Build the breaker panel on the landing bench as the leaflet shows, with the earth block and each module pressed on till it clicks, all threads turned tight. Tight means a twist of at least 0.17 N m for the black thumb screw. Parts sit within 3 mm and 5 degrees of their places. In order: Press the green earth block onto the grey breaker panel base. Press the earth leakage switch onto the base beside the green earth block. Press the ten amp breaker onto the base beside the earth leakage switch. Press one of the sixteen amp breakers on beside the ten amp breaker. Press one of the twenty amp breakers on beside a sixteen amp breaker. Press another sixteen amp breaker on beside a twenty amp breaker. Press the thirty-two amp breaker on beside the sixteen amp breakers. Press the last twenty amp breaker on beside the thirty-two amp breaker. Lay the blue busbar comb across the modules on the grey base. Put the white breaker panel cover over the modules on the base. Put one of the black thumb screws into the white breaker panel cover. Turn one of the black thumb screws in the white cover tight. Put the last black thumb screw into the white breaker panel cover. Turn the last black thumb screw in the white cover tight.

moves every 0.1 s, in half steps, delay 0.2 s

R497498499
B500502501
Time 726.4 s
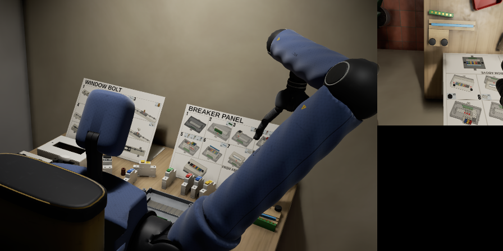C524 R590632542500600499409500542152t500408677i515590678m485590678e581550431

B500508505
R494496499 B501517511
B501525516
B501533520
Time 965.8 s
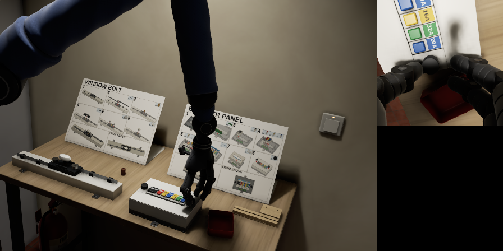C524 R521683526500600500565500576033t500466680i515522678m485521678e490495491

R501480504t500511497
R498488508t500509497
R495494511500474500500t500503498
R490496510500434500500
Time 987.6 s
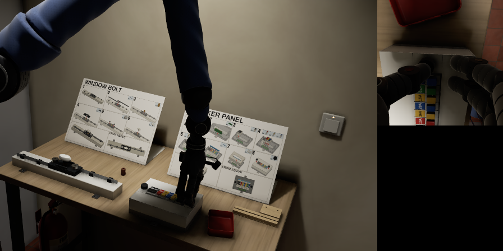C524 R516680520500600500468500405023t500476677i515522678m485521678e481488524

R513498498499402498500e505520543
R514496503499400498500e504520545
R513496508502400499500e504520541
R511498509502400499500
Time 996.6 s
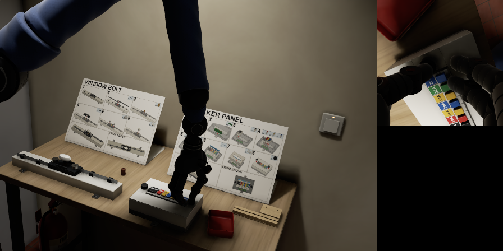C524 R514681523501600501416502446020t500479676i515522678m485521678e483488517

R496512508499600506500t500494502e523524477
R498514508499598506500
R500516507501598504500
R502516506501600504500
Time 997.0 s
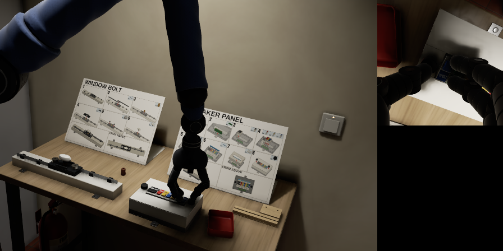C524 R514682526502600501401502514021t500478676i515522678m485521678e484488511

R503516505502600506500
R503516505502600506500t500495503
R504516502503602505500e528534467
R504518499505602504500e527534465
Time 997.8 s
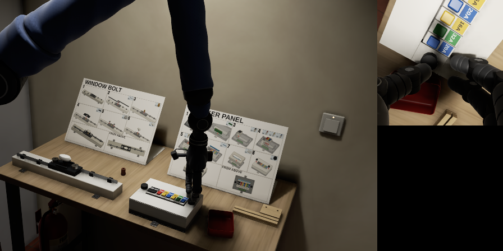C524 R520681529502600499502501600022t500477676i515522678m485521678e488492498

R488518503504508502500
Rt500494503
hold
R489516502t500491503i500502500m500503500
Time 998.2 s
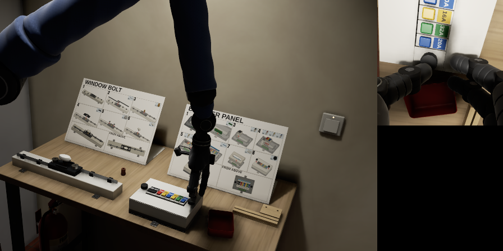C524 R521682528501600498530502595021t500478676i515522678m485521678e489494495

R489508502t500490503i500503500m500504500
R489498502t500489503
R490492500
R494490494t500492501
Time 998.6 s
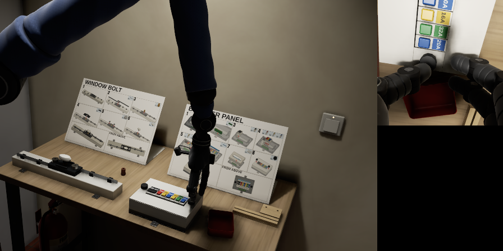C524 R520681529500600498530502595025t500476677i515523678m485523679e489494495

R497492481t500502499
R498500465t500506498
R500508471t500506498
R499514488t500504499
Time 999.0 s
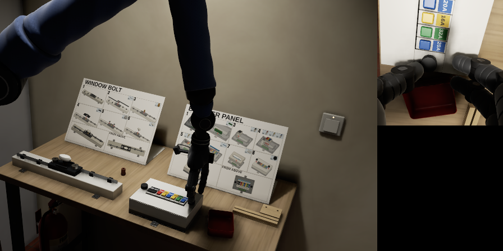C524 R519680528500600500531500595036t500467679i515525678m485525679e488492493

R499514498t500502499
R498512501
hold
hold
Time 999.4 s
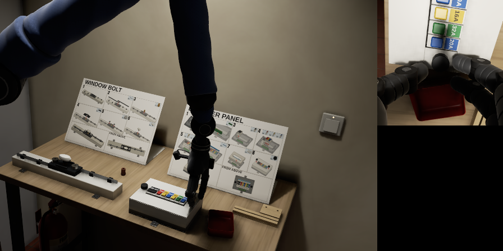C524 R520683524500600500531500595030t500473677i515525678m485525679e489494492

hold
R498498497
hold
R497502499
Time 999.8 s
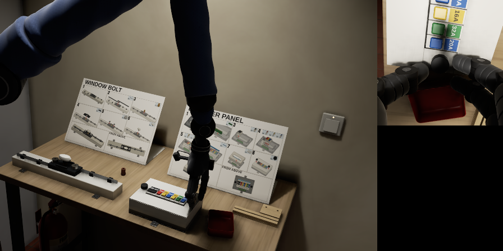C524 R520684524500600500532500595029t500474676i515525678m485525679e490495492

R498504501501500497500
hold
R497500499
hold
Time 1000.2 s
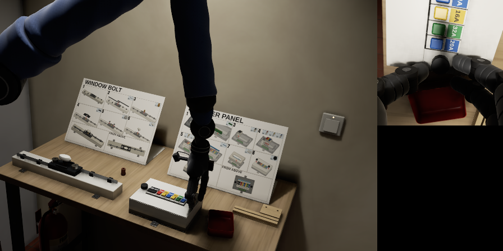C524 R520685524501600500531499595029t500474676i515525678m485525679e490495492

hold
R499498498
hold
Rt500503500i500496499m500495499
Rt500511500i500489499m500488499
Rt500505498i500495498m500495498
Rt500501500i500499500m500499500
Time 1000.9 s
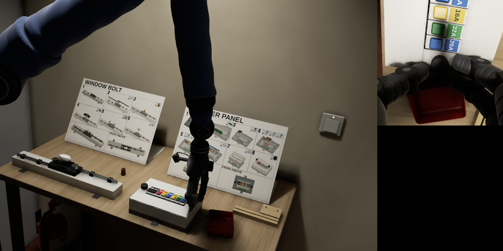C524 R520685524501600500531499595028t500474676i515524678m485524678e491496492

Rt500502499i500499500m500499500
Rt500514496i500490498m500491498
Rt500524490i500482493m500482493
Rt500528487i500478491m500480492
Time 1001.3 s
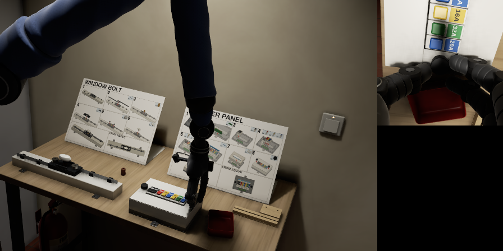C524 R520685524501600500531499595019t500478676i515520678m485518678e491496492

Rt500526487i500477490m500487494
Ri500475490
Rt500525488m500498500
hold
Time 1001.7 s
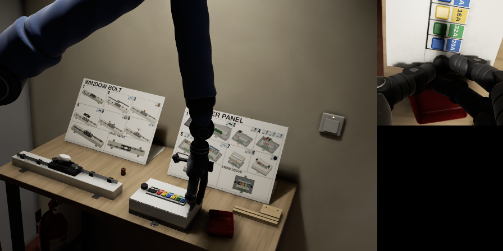C524 R520685524501600500532499595004t500483675i515520678m485499670e491496492

hold
R498496501500516500500
R498498501500532500500t500523489
R498498501500536500500t500522489i500476490m500501500
R498496501500538500500t500522490
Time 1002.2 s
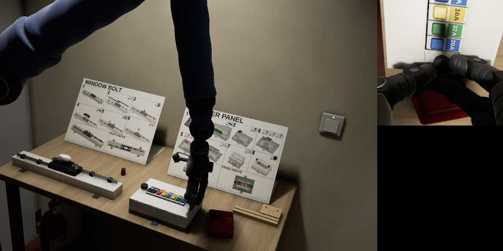C524 R519685524501600500539499592003t500483675i515520678m485497670e491496491

R498496501500538500500t500521490e508510497
R500496500500536500500
R501498502500528500500
R501496502500520500500
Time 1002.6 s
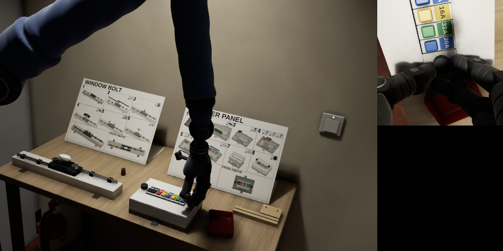C524 R519685523501600500564499577003t500483676i515520678m485498670e491496488

R501496502500516500500
R501498502500514500500
R501496502502514499500
R501496502502514499500
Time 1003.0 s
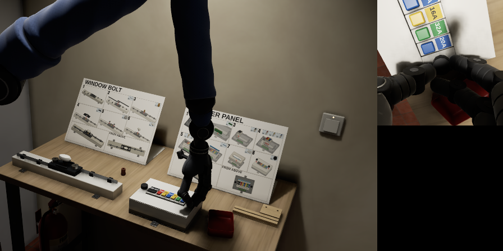C524 R519685523501600500572500569003t500483676i515520678m485498670e491497487

R501496502499516498500
R501496502499516498500
R501496502500514500500
R503496501500514500500
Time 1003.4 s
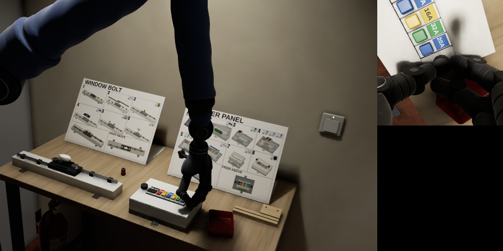C524 R519685523501600500578499562003t500483676i515520678m485498670e491497486

R503496501500514500500
R501496502502514499500
hold
hold
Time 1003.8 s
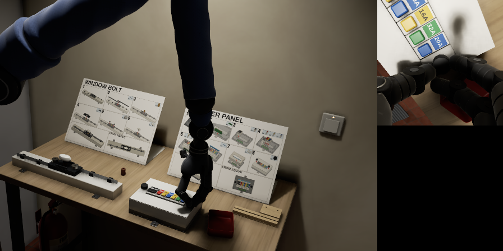C524 R519685523501600500583500555003t500483676i515520678m485498670e492497485

R497498499500500500500
hold
hold
hold
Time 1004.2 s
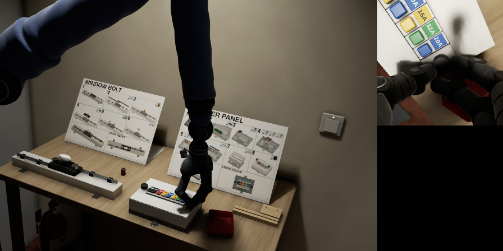C524 R519685522501600501584499554003t500484675i515521678m485498670e491498484

R497498499500500500500i500475489
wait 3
Rt500519491i500475490
R501496502499494498500t500509496i500488496
R503496505499486498500t500499500i500500501
R503496505498484501500t500499500i500502500m500502500
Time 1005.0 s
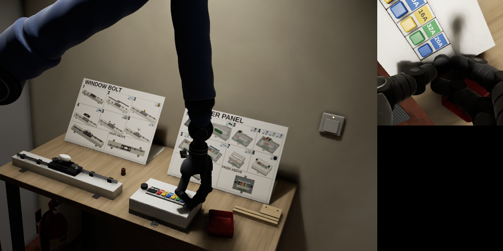C524 R519685522501600501584499554003t500484675i515521678m485498671e491497484

R501496504500486500500t500499500i500503500m500503501
R499496503500490500500t500498499i500504499m500505500
R499496503500494500500t500495500i500506500m500515504
R498494501500496500500t500493500i500503500m500518505
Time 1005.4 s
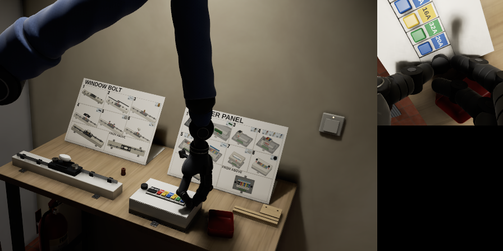C524 R519685523501600500577499563009t500480676i515523678m485500671e491497485

R497492499500494500500t500494500i500499500m500517505
R498492501499470498500t500497500i500498500m500512504
R499494503499442498500t500500501i500499500
R499496503500430500500t500501500m500504501
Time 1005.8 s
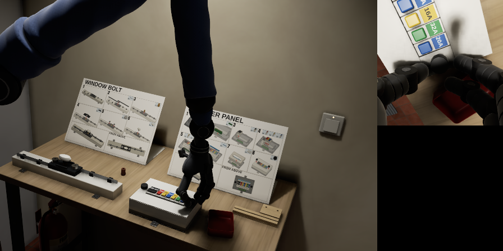C524 R519684523501600500573499568027t500473676i515526678m485519676e491497486

R499496503500434500500t500501500
R498498501500460500500m500502500
R498498501500486500500
hold
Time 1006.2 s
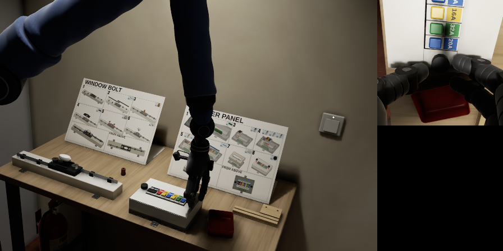C524 R520684524501600500534500594029t500473676i515525678m485524678e490495491

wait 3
R497496499
R496496501
hold
hold
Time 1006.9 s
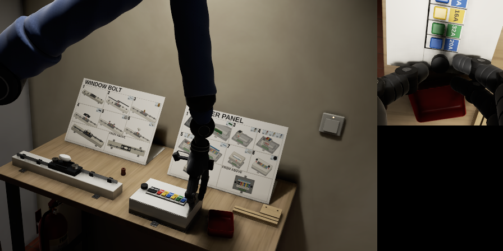C524 R520684524501600500532500595029t500473676i515525678m485525678e490495491

hold
R499500498
R502504499
R502504499
hold
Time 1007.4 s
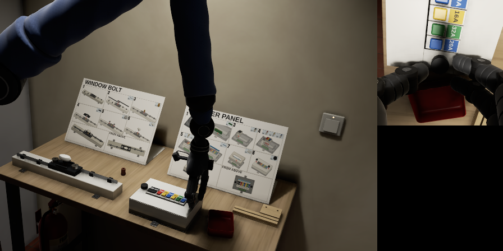C524 R520684524501600500532500595029t500473676i515525678m485525678e490495491

hold
R496498498
hold
hold
Rt500504500i500496500m500497500
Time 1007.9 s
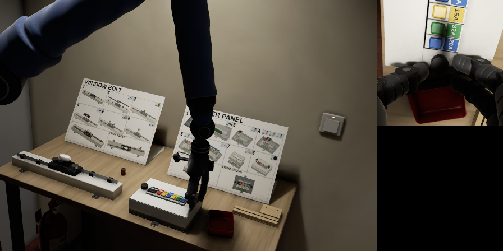C524 R520685524501600500532500595029t500473676i515525678m485525678e491496491

Rt500512500i500489500m500489500
Rt500511500i500489500
Rt500506498i500495499m500496499
Rt500514493i500489495m500493496
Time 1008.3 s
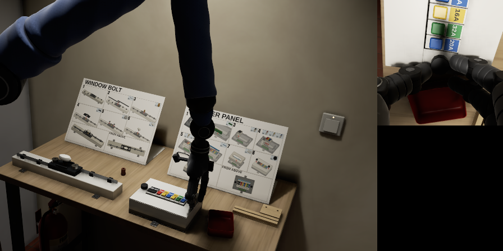C524 R520685524501600500532500595018t500479677i515520678m485519678e491496491

Rt500523487i500481490m500487493
Rt500524487i500479490m500486493
Rt500526487i500476490m500488495
R499494503t500524488m500494498
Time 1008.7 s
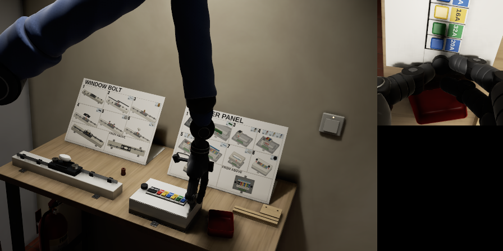C524 R520685524501600500532500595009t500482675i515520678m485508673e491496491

Rt500524489m500497500
Ri500475490
R499494503500502500500
R499494503500514500500
R498494501500528500500e507508500
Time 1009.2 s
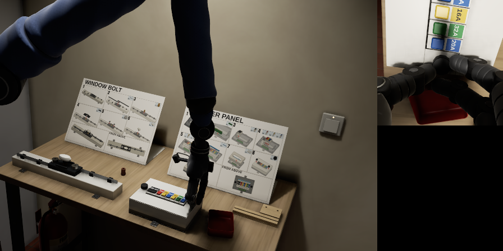C524 R520685524501600500532500595004t500483675i515520678m485499670e491496491

R498494501500536500500
R498494501500538500500
R498494501500538500500
R498494501502538499500
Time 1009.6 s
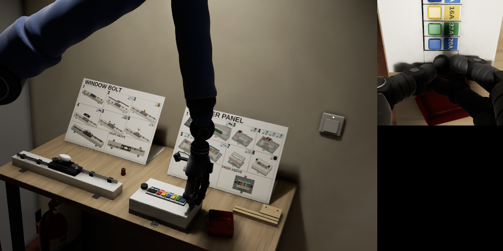C524 R520685523501600500548500588003t500484675i515520678m485499670e491496490

R499494503502530499500
R499494503500520500500
R501494504500516500500
R499494506500514500500
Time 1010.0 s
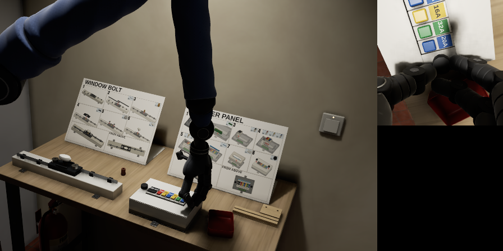C524 R519685523501600500567499574003t500484675i515520678m485499670e491497487

R499494506500514500500
R499494506500516500500
R498494504500526500500
R498494504502532499500
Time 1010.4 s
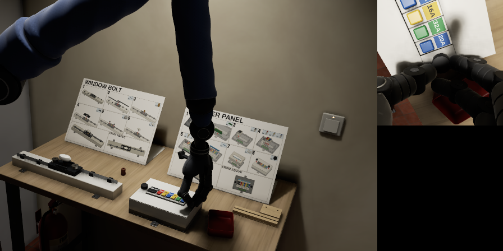C524 R519685523501600500574500567003t500484675i515520678m485499670e492497486

R499494506502522499500
R497494507
hold
hold
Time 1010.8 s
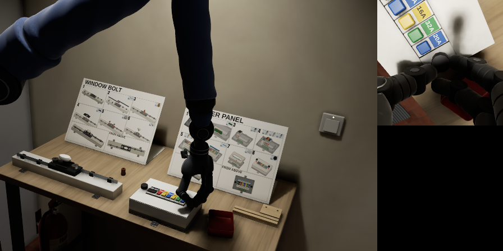C524 R519685522501600500584499554002t500485675i515520678m485499670e492498484

R498498501500500500500
hold
Rt500521489i500474489
hold
R497498499500500500500
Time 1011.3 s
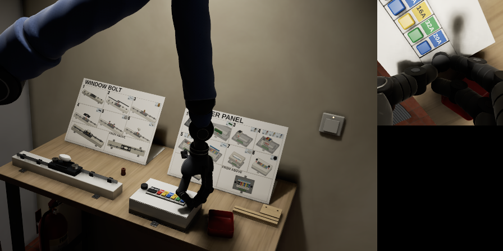C524 R519686522501600500585499553002t500485675i515520678m485499670e492498484

hold
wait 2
R497498499500500500500
hold
Rt500520490
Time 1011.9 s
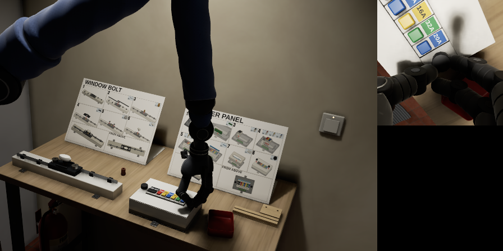C524 R519686522501600500585499553002t500486675i515520678m485499670e492498484

hold
Rt500516492i500478491
R499496506498494501500t500506497i500491497
R500494510498486501500t500499500i500501500m500501500
R500494510500482500500t500499500i500502500m500502500
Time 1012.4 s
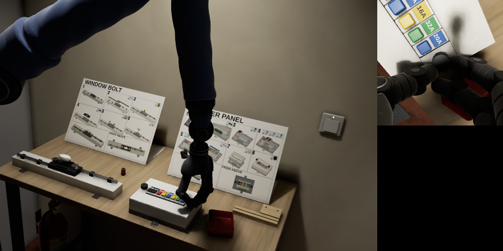C524 R519686522501600500584499554002t500485675i515520678m485499670e492498483

R498494508500484500500t500498499i500503500m500504500
R497494507500488500500t500498499i500504500m500505501
Rt500494500i500505500m500515504
R497494502500498500500t500493501i500502500m500517506
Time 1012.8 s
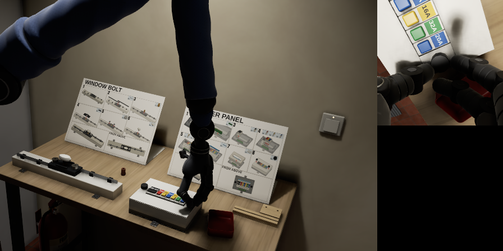C524 R520685523501600500577500563010t500480676i515523678m485502670e492497485

R498492501500496500500t500493501m500516506
R500492500500472500500t500497501i500499500m500511504
R501492502500444500500
R499494503499430498500t500501500m500504501
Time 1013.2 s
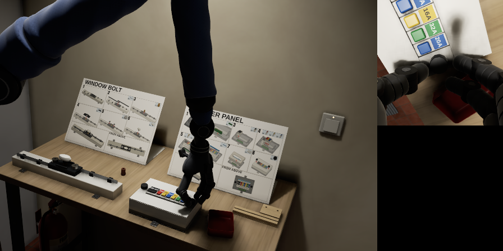C524 R520684524501600500570500571028t500472676i515525678m485521677e491496486

R498498504499432498500
R497498502500456500500
hold
hold
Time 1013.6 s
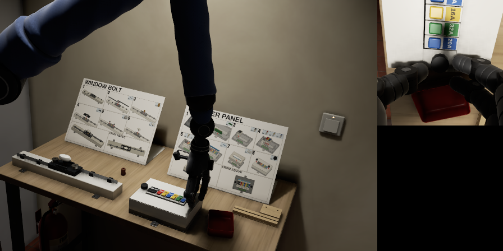C524 R520684524501600499532500595029t500473676i515525678m485524678e490495491

R499498498
hold
R497500499
R497502499
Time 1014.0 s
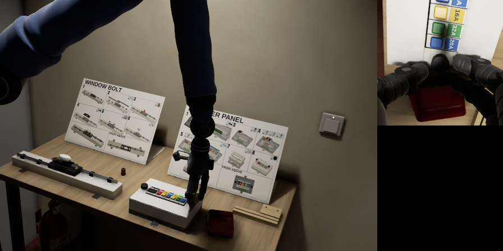C524 R520684524501600500532500595029t500473676i515525678m485524678e490495491

R498504501
R500502500
R499500498
hold
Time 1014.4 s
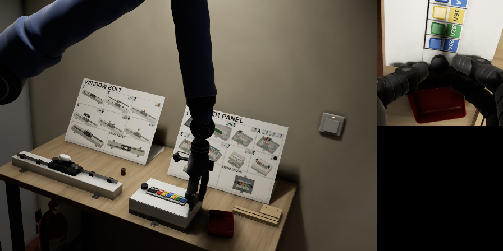C524 R520685524501600500532500595029t500473676i515525678m485525678e491496491

hold
Rt500503500i500497500m500497500
Rt500511500i500489500m500489500
Rt500506500i500496500m500496500
Rt500506498i500495498m500495498
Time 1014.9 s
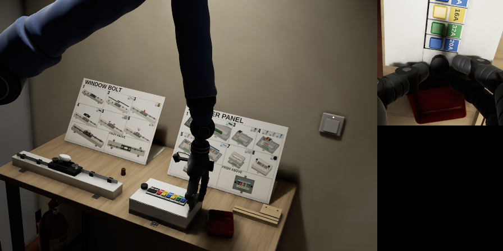C524 R520685524501600500532500595026t500475676i515523678m485523678e491496491

Rt500513494i500490496m500491496
Rt500522490i500483493m500485494
Rt500522490i500482493m500486495
Rt500523488i500479491m500490495
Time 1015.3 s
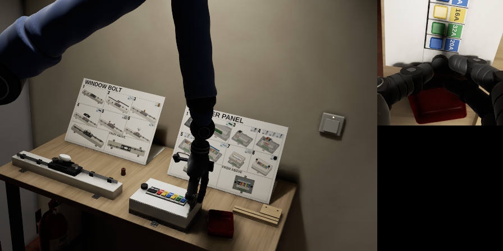C524 R520685524501600500532500595011t500481675i515519677m485510674e491496491

hold
Rt500524488i500476490m500495498
Rt500524489m500497500
R498494504500502500500
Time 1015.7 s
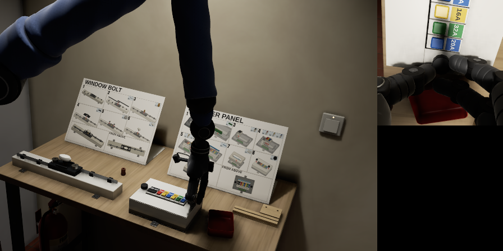C524 R520685524501600500532500595005t500483675i515520677m485501670e491496491

R498494501500514500500
R498496501500528500500
R498496501500536500500e507510496
R498494501500538500500
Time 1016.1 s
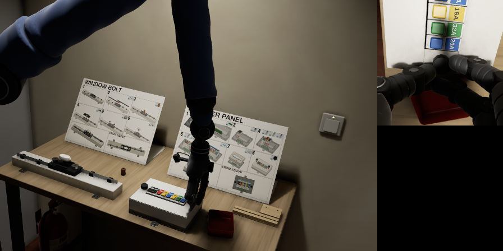C524 R520685524501600500539500592003t500483675i515520677m485499670e491496490

R498496501500540500500
R497496502502538499500
R497494502502530499500
R496494505500520500500
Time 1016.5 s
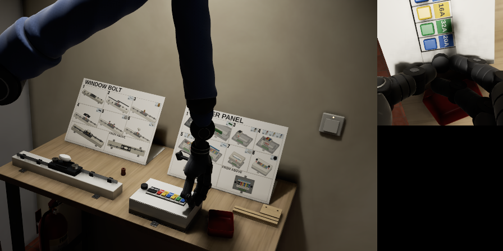C524 R520685523501600500562500578003t500484675i515520677m485499670e491497488

R494494506500514500500
R494494506500514500500
R494494506501514502500
R496494508501514502500
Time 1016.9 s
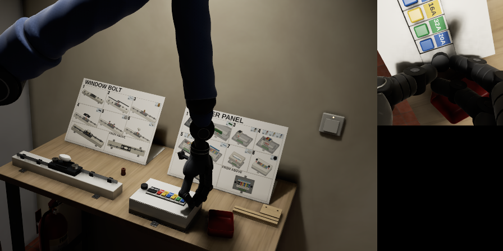C524 R520685522501600500573499568002t500485675i515520677m485499670e491497485

R496494508500514500500t500520490i500475490
R496494508500514500500
R496494508500514500500
R494494509500514500500
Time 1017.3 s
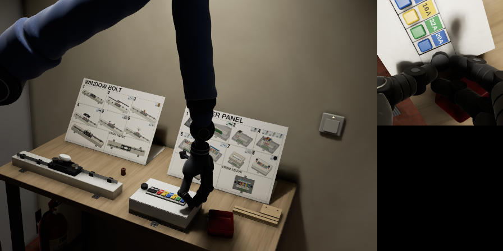C524 R520685522501600500578499562001t500485675i515519677m485499670e492498485

R494494509501514502500
R494494509503514501500
hold
Rt500519491i500478491m500501501
